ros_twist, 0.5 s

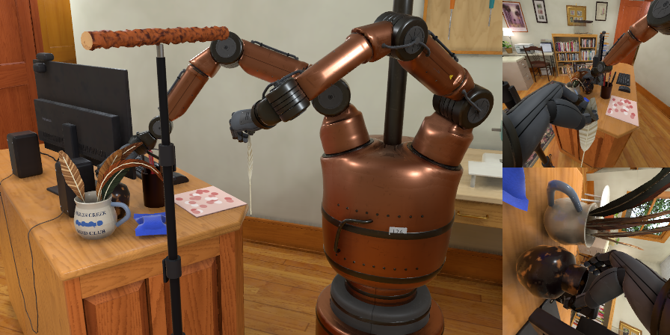R 262 -784 133, -20 -64 -74, 96 -27 -3, 66, tips 12 0 104, 18 79 105, 3 79 105, -11 80 102. L 342 -303 328, -74 -21 -64, -23 97 -5, 0, tips 13 -31 105, 18 -42 105, 3 -42 105, -11 -40 102. Camera 1413 154 598, -88 -37 -30, -38 92 -1

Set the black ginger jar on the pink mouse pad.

right_twist: {linear: {x: -0.001, y: -0.004, z: -0.022}, angular: {x: 0.00, y: 0.00, z: 0.00}}
right_gripper: {position: 0.066}
right_thumb: {thumb_x: 0.000, thumb_y: 0.000, thumb_z: 0.000}
right_index: {index_x: 0.000, index_y: 0.000, index_z: 0.000}
right_middle: {middle_x: 0.000, middle_y: 0.000, middle_z: 0.000}
right_ring: {ring_x: 0.000, ring_y: 0.000, ring_z: 0.000}
left_twist: {linear: {x: 0.000, y: 0.000, z: 0.000}, angular: {x: 0.00, y: 0.00, z: 0.00}}
left_gripper: {position: 0.000}
left_thumb: {thumb_x: 0.000, thumb_y: 0.000, thumb_z: 0.000}
left_index: {index_x: 0.000, index_y: 0.000, index_z: 0.000}
left_middle: {middle_x: 0.000, middle_y: 0.000, middle_z: 0.000}
left_ring: {ring_x: 0.000, ring_y: 0.000, ring_z: 0.000}
